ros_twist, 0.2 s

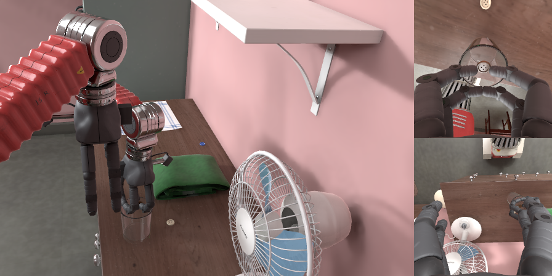R 472 -247 320, 0 0 -100, 0 100 0, 126, tips 18 -74 147, 18 74 147, -18 74 147, -18 -74 147. L 542 -82 97, -12 -3 -99, 26 -97 0, 15, tips 18 16 131, 18 -15 131, -18 -6 129, -18 6 129. Camera 462 -781 716, 30 81 -51, 95 -29 9

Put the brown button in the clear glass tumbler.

right_twist: {linear: {x: 0.000, y: 0.000, z: 0.000}, angular: {x: 0.00, y: 0.00, z: 0.00}}
right_gripper: {position: 0.126}
right_thumb: {thumb_x: 0.000, thumb_y: 0.000, thumb_z: 0.000}
right_index: {index_x: 0.000, index_y: 0.000, index_z: 0.000}
right_middle: {middle_x: 0.000, middle_y: 0.000, middle_z: 0.000}
right_ring: {ring_x: 0.000, ring_y: 0.000, ring_z: 0.000}
left_twist: {linear: {x: -0.001, y: 0.000, z: -0.020}, angular: {x: 0.00, y: 0.00, z: 0.00}}
left_gripper: {position: 0.000}
left_thumb: {thumb_x: 0.000, thumb_y: 0.010, thumb_z: 0.008}
left_index: {index_x: 0.000, index_y: -0.012, index_z: 0.010}
left_middle: {middle_x: 0.000, middle_y: -0.008, middle_z: 0.008}
left_ring: {ring_x: 0.000, ring_y: 0.008, ring_z: 0.008}
